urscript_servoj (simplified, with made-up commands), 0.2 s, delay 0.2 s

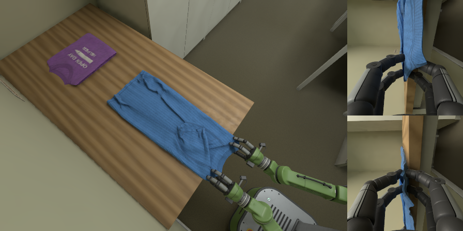R joints -21 -13 7 95 89 21 81, 598 -88 739, 100 4 -4, -4 0 -100, 0, tips 19 -9 144, 18 7 143, -18 8 144, -18 -8 144. L joints -21 -17 11 93 -82 -28 97, 589 108 738, 100 4 -4, -4 0 -100, 0, tips 18 8 144, 18 -6 144, -18 -8 144, -18 8 144. Torso joints 540. Base. Camera 672 289 1576, 26 -32 -91, -76 -65 1
right: servoj([-0.3588, -0.2320, 0.1301, 1.6561, 1.5614, 0.3700, 1.4066])
right: rq_move(255)
right: set_thumb([0.019, -0.009, 0.144])
right: set_index([0.018, 0.007, 0.143])
right: set_middle([-0.018, 0.008, 0.144])
right: set_ring([-0.018, -0.008, 0.144])
left: servoj([-0.3724, -0.2881, 0.1973, 1.6292, -1.4291, -0.4813, 1.6906])
left: rq_move(255)
left: set_thumb([0.018, 0.008, 0.144])
left: set_index([0.018, -0.006, 0.144])
left: set_middle([-0.018, -0.008, 0.144])
left: set_ring([-0.018, 0.008, 0.144])
set_torso([0.540])
set_base([0.000, 0.000, 0.0000])

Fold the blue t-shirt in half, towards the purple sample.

right: servoj([-0.3592, -0.2190, 0.1017, 1.6781, 1.5798, 0.3713, 1.3857])
right: set_thumb([0.019, 0.015, 0.130])
right: set_index([0.018, -0.026, 0.121])
right: set_middle([-0.018, -0.026, 0.120])
right: set_ring([-0.018, 0.026, 0.121])
left: servoj([-0.3723, -0.2953, 0.2130, 1.6236, -1.4246, -0.4814, 1.6858])
left: set_thumb([0.018, -0.016, 0.129])
left: set_index([0.018, 0.028, 0.120])
left: set_middle([-0.018, 0.029, 0.119])
left: set_ring([-0.018, -0.028, 0.119])
set_torso([0.581])
set_base([0.000, 0.000, 0.0001])
